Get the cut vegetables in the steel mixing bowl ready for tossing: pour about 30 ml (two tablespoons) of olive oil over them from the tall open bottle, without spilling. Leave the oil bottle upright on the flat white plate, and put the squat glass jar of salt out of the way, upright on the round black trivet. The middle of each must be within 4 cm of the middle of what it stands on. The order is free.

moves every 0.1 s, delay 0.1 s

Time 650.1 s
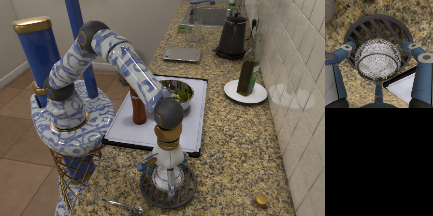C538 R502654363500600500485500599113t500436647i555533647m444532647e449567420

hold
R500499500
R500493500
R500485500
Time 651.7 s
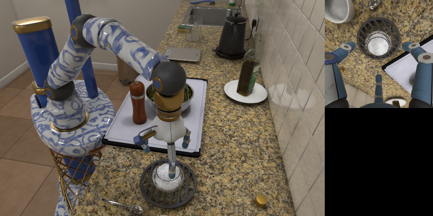C538 R502629363500600500485500599113t500436647i556532647m444532647e445562420

hold
hold
hold
hold
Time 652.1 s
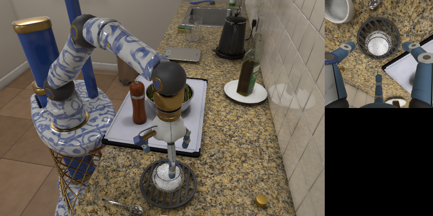C538 R502629363500600500485500599113t500436647i556532647m444532647e445562420

hold
hold
hold
hold
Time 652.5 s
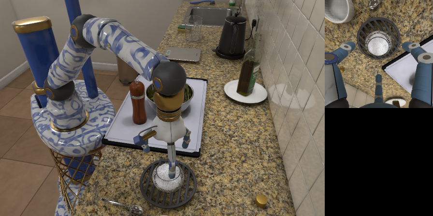C538 R502629363500600500485500599113t500436647i556532647m444532647e445562420

hold
hold
hold
hold
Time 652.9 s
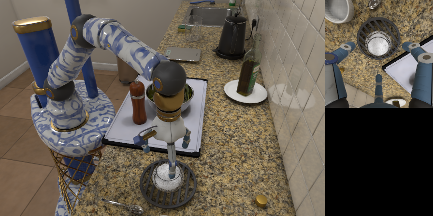C538 R502629363500600500485500599113t500436647i556532647m444532647e445562420

done
